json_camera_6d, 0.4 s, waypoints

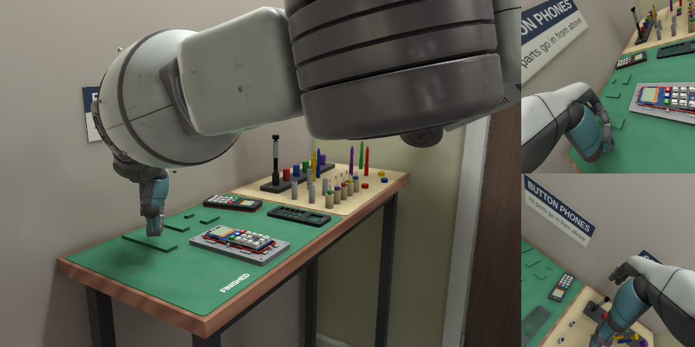R 80 -189 1068, 1 97 25, -87 -12 47, 119, tips 21 -14 152, 30 130 154, 6 130 155. L -189 106 792, -1 97 25, 20 25 -95, 0, tips 24 -44 134, 27 -71 136, 9 -55 79. Camera 1146, -1 -97 -25
{"right": {"position": [0.080, -0.189, 1.068], "rotation": [-0.487, 0.224, -0.844, -0.873, -0.115, 0.473], "gripper": 0.119, "thumb": [0.021, -0.014, 0.152], "index": [0.030, 0.130, 0.154], "middle": [0.006, 0.130, 0.155]}, "left": {"position": [-0.189, 0.106, 0.792], "rotation": [0.979, -0.046, 0.198, 0.203, 0.249, -0.947], "gripper": 0.000, "thumb": [0.024, -0.044, 0.134], "index": [0.027, -0.071, 0.136], "middle": [0.009, -0.055, 0.079]}}

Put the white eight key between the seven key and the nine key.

{"right": {"position": [0.080, -0.189, 1.068], "rotation": [-0.487, 0.224, -0.844, -0.873, -0.115, 0.474], "gripper": 0.119, "thumb": [0.021, -0.014, 0.152], "index": [0.030, 0.130, 0.154], "middle": [0.006, 0.130, 0.155]}, "left": {"position": [-0.091, 0.101, 0.798], "rotation": [0.980, 0.041, -0.195, -0.199, 0.244, -0.949], "gripper": 0.000, "thumb": [0.025, -0.050, 0.130], "index": [0.028, -0.066, 0.133], "middle": [0.009, -0.055, 0.079]}}
